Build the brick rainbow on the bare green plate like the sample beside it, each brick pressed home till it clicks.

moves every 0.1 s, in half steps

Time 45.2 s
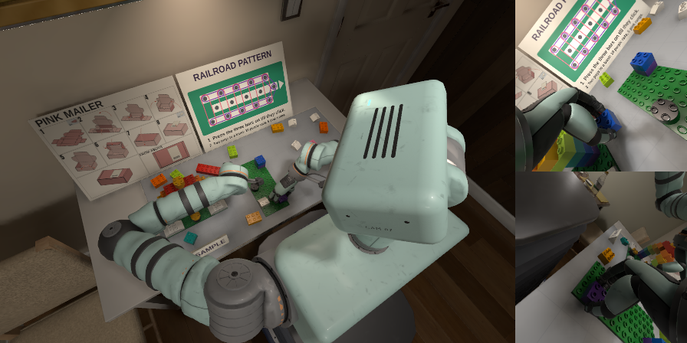C560 R525692337500600500412500452027t513516605i518555604m503556605e612660375 L482683349500600500534500406027t512481604i518443606m503442605e428638285

R501496498t500499500i500502500m500502500 L503496497500502500500
Rt500498500i500502500m500502500 L516492491500512500500
R501492496t500495499i500507500m500507500 L530490490500524500500
R501476496t500491500i500513501m500512501 L538490489500532500500
R504456501t500488500i500517501m500517501 L540490490501534498500
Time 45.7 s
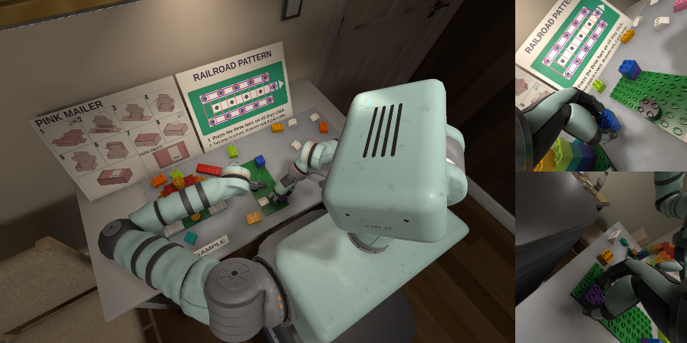C560 R525689337500600500413500452040t513510604i518563605m503563605e611658376 L487682348500600500519500402027t513481604i518443606m503442605e428638286

R516434508t500489500i500516500m500516500 L541490488501534498500
R533420519t500493500i500510500e523442528 L541490488500534500500
R559432531 L541488488500536500500
R580452543t500499500 L541488488500536500500
R591472552 L541488488500534500500
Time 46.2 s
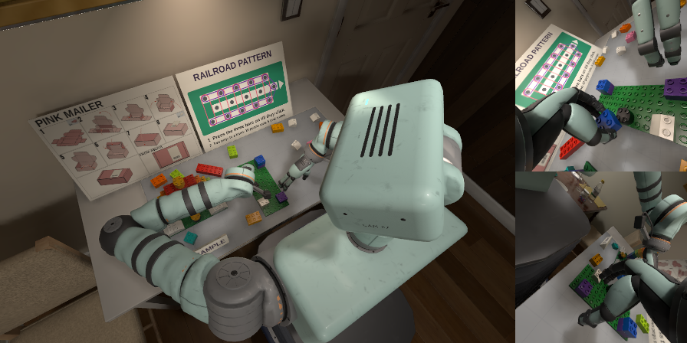C560 R537673344500600500412500452067t512499604i518579606m503579605e624643380 L498680345500600500486500401027t513481604i518443606m503442605e428637288

R597488554 L541490488501534498500
R597498554e618434438 L541490488501536498500
R594504557501498498500e602432434 L541488488500536500500
R585506558503492499500e571436444 L539490487500534500500
R570508557504484501500 L539492487498534499500
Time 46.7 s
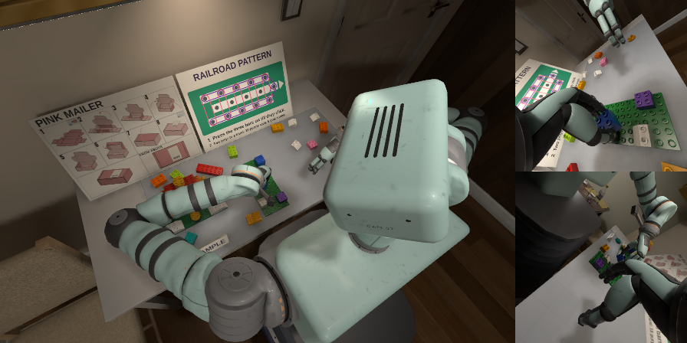C560 R560672358500600500413500450067t512499604i518579606m503579605e652624365 L508678343500600500457500410027t513481604i518443606m503442605e430636292

R554506559506476502500 L538492489501534498500
R543506561507470503500 L538496489501534498500
R528506562507468505500 L539498487500536500500
R517506562507468505500 L539500487500536500500
R505504564507468505500 L539506487500534500500
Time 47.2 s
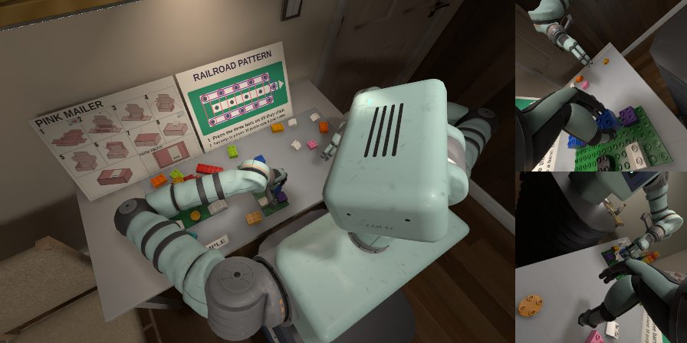C560 R572674377494600505431499428067t512499604i518579606m503579605e654624364 L520677340500600500427500431027t513481604i518443606m503442605e434635298

R494504566507468505500 L535514488499534497500
R482504564508468507500 L523524491499532497500
R475504561508468507500 L513530494500526500500
R467504558506468507500 L507526494500516500500
R463504557506468507500 L501518496
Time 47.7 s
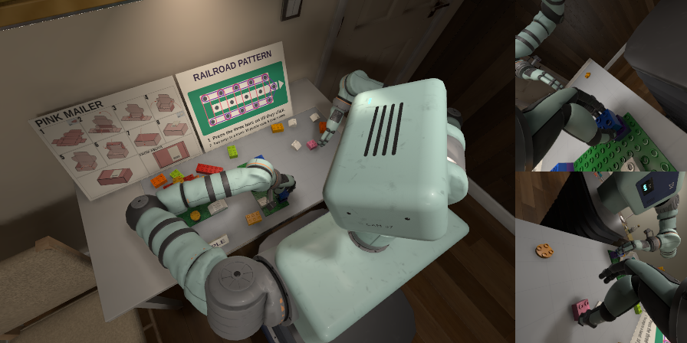C560 R567676395485599506456499410067t512499604i518579606m503579605e640633374 L526684338500600499412500452027t513481604i518443606m503442605e437639301

R461502556506468507500 L499512497
R460502553504468506500 L499508497
R460502555503468508500
R460504555503468508500 Li499513496m501507498
R460506555503468508500
